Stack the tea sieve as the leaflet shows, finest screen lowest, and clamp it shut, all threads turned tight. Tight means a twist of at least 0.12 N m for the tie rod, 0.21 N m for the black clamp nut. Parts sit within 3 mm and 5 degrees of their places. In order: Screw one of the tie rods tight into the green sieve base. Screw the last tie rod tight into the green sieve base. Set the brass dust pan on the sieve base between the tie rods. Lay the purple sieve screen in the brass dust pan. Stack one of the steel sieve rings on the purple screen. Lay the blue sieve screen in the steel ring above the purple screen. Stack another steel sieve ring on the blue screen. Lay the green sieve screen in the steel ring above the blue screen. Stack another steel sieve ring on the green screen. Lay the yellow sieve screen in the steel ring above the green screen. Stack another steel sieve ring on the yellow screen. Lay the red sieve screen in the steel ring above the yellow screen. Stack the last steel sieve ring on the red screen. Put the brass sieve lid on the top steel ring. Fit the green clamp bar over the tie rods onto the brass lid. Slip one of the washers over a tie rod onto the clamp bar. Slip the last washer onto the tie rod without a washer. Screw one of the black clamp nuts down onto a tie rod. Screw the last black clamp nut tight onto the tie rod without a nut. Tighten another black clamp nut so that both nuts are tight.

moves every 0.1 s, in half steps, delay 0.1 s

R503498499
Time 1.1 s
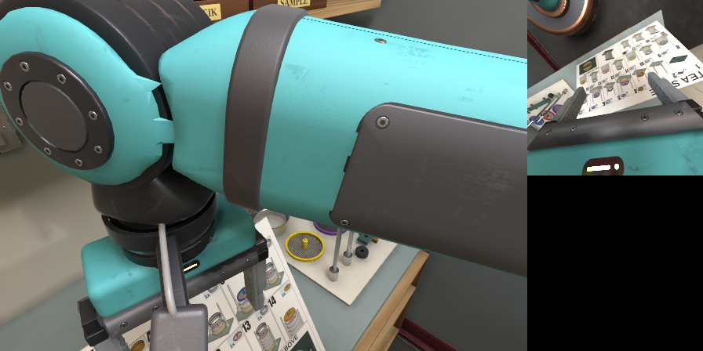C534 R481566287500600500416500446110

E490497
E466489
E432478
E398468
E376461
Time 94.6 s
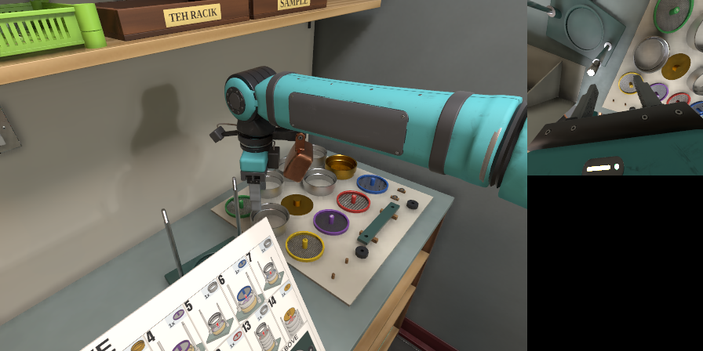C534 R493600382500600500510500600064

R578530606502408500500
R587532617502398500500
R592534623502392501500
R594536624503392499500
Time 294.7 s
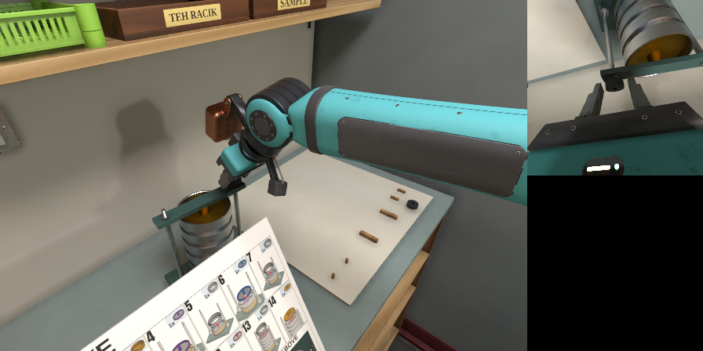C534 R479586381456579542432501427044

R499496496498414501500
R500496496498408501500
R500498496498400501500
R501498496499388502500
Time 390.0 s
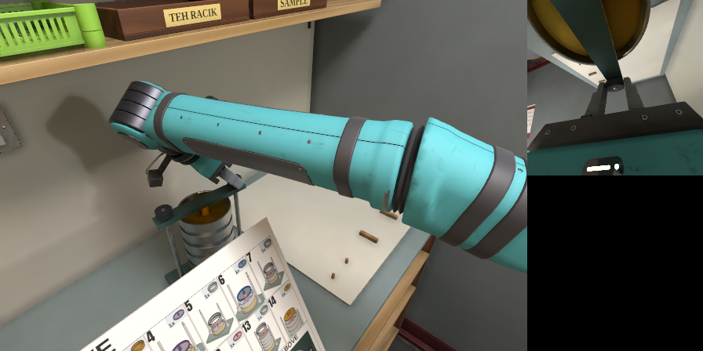C534 R480587380548579538439499579031

R503498500500454500500
R502498501500422500500
R500498500500398500500
R498496501501384502500
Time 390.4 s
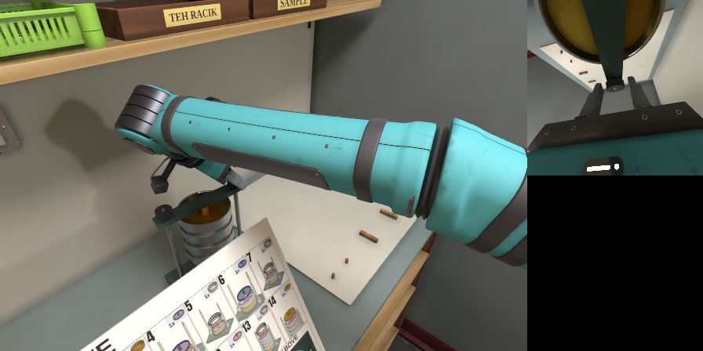C534 R480587380539579547423500564044

R497496499501380502500
R498496501501384502500
R500496498502388502500
R498496498502400504500
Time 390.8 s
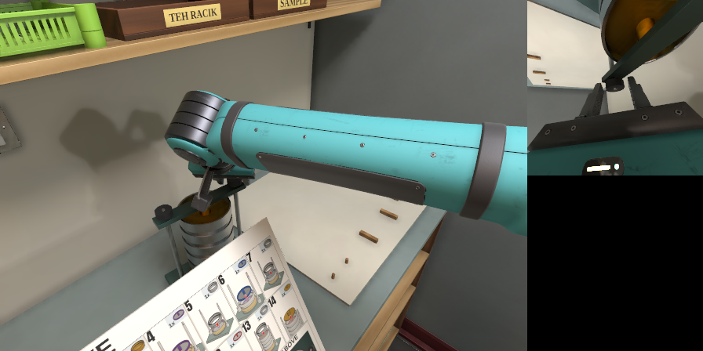C534 R479587381501579561400501501044

R500496498501414504500
R501494498501440502500
R503496499501466503500
hold
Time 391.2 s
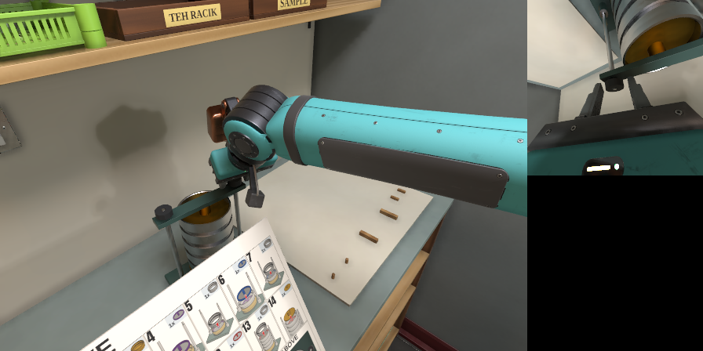C534 R479587381470579554413500451044

hold
hold
R500496500500500500500
R500498500500500500477
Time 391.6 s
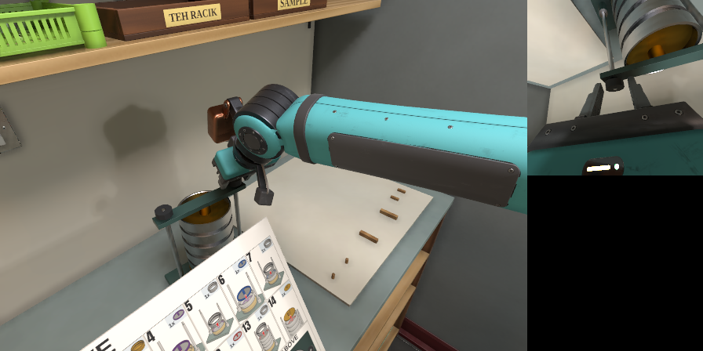C534 R479587381466579552416500446044

hold
R503498499
hold
R501498498500502500500
R501498498500516500500
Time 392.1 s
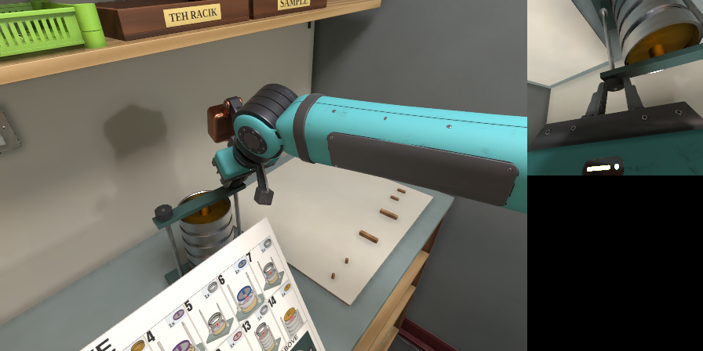C534 R479587381467579552416500446030

R503498499500532500500
R503498499500554500500
R504498497500568500500
R503498497500570500500
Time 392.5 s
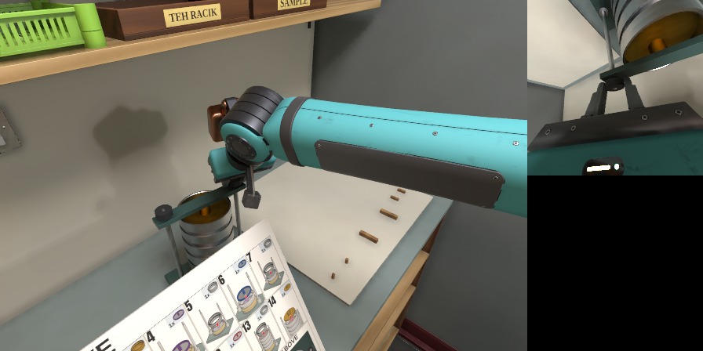C534 R479587381477578558407500463032

R503498497500560500500
R502498498500538500500
hold
hold
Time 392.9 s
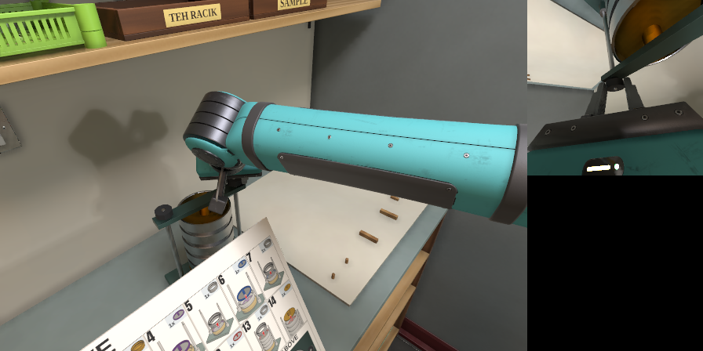C534 R479587381496578562400500494031

hold
R502498500500502500516
hold
hold
hold
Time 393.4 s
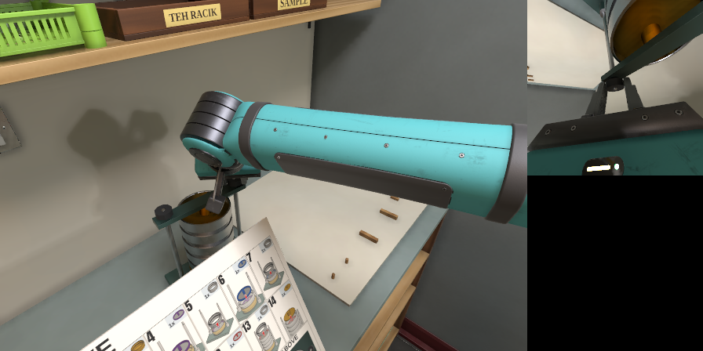C534 R479587381497579562400500495031

hold
hold
R502496500
R504482498
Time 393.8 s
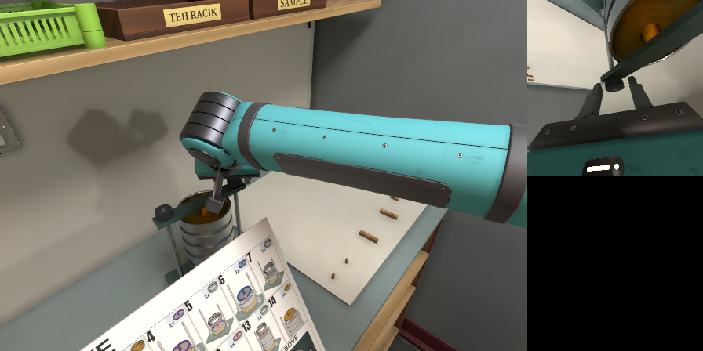C534 R479587381497579562400500495047

R504470500500498500508
R506464500500492500500
R510468504500482500506
R515476509502466500500
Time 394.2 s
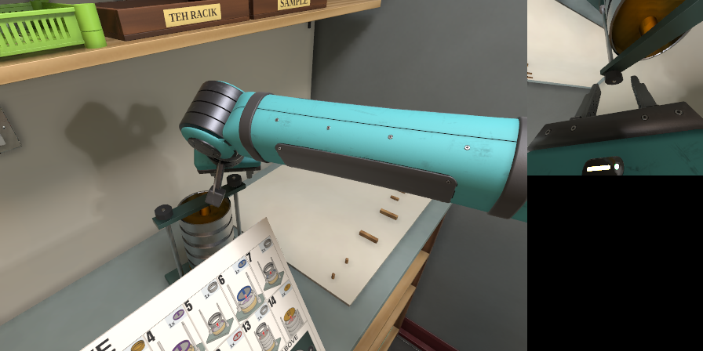C534 R479583381496579562400500493061

R521480512502452502500
R528482514502438502500
R533482516503428503500
R537488516503422503500
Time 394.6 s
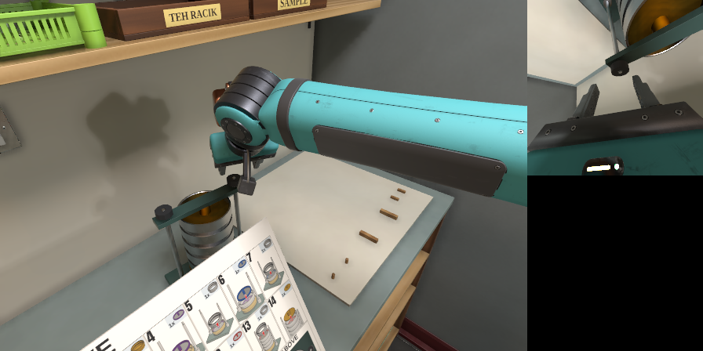C534 R483580383478578558406500465061

R537492514503422503500
R538494514502424504500
R539496512502426504500
R540496511503426503500
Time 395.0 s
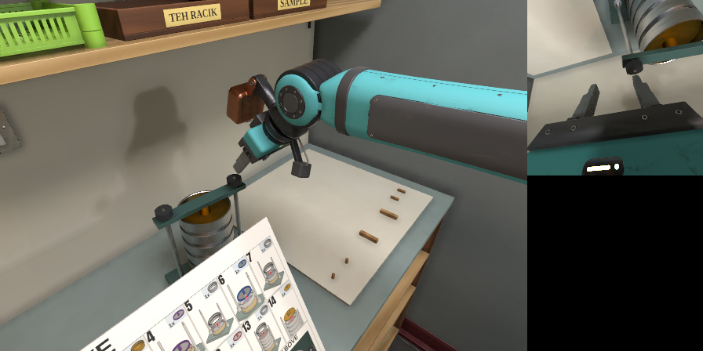C534 R489579386453577543432500427061

R542494509503426503500
R545494511502420503500
R550494510500414504500
R552494508500416504500
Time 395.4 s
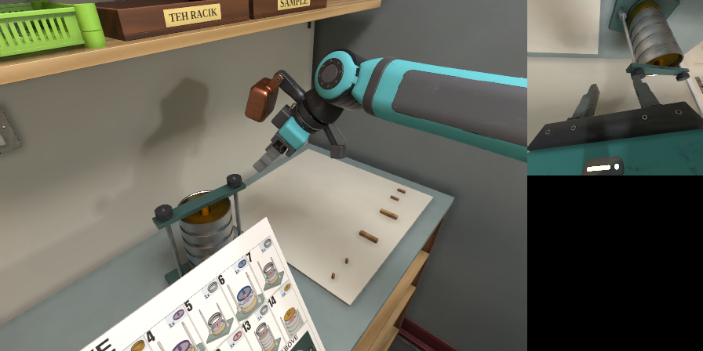C534 R496579388438576520470500404061

R547496507499424504500
R537496504500442504500
R526498502500458502500
R516498497500474500500
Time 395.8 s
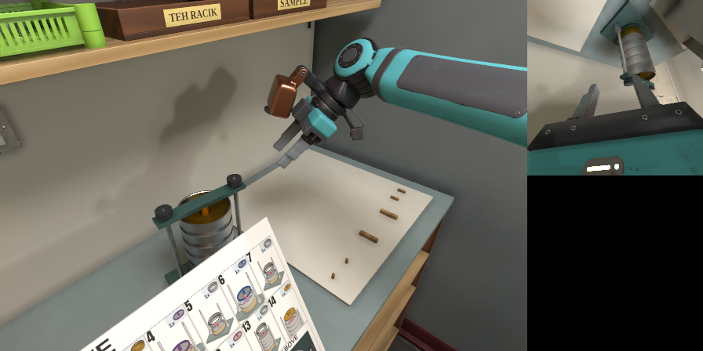C534 R503578389433574493512501401061

hold
hold
hold
hold
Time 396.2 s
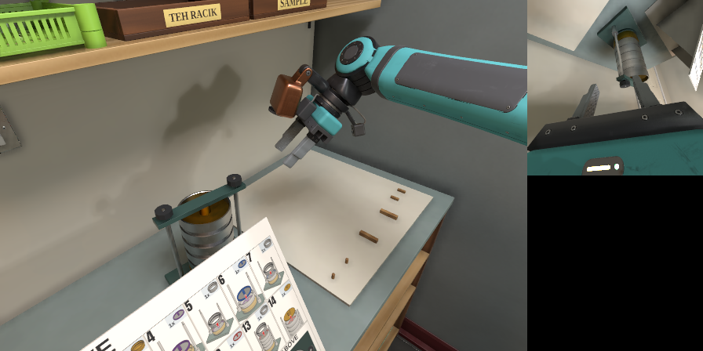C534 R505578389434574487520501402061

hold
hold
hold
hold
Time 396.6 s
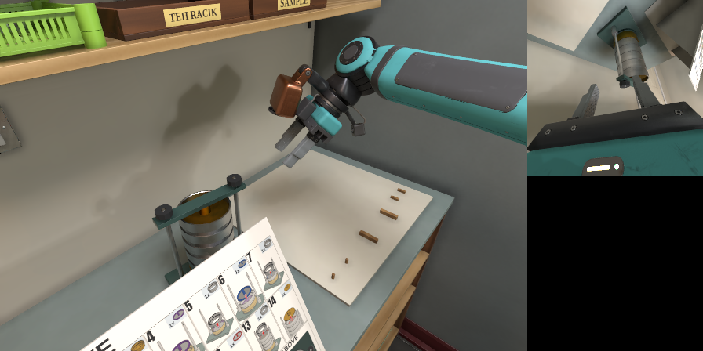C534 R505578389434574487520500402061

hold
hold
hold
hold
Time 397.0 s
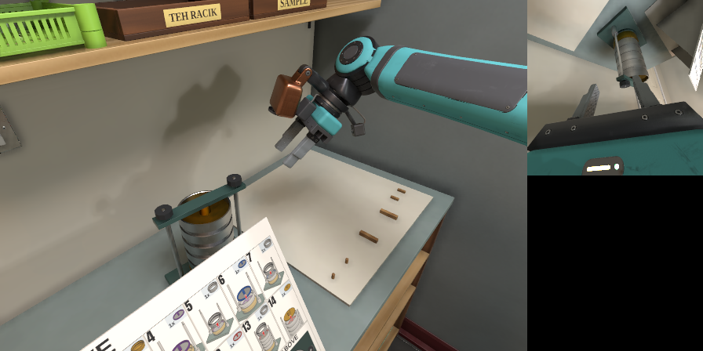C534 R505578389434574487520500402061

done
